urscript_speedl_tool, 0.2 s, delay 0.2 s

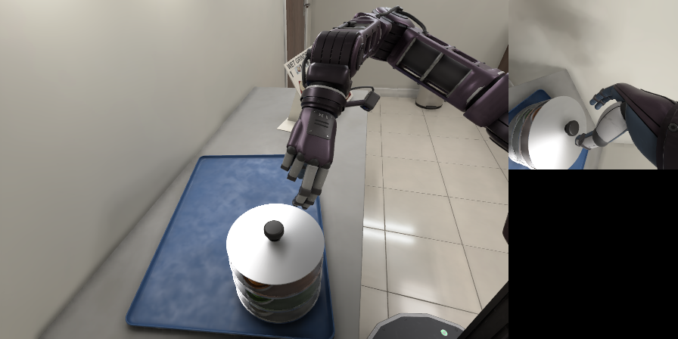R 49 285 320, -34 94 1, -13 -4 -99, 56, tips 13 5 105, 20 74 106, 6 73 105, -9 35 54, -18 33 49. Base. Camera 555, -6 61 79, 100 9 0

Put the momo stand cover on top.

speedl(in_tool([0.001, -0.001, -0.003, 0.00, 0.00, 0.00]), a=5)
rq_move(77)
set_thumb([0.000, 0.000, 0.000])
set_index([0.000, 0.000, 0.000])
set_middle([0.000, 0.000, 0.000])
set_ring([0.000, -0.005, 0.004])
set_little([0.000, 0.000, 0.000])
set_base([0.000, 0.000, 0.00])
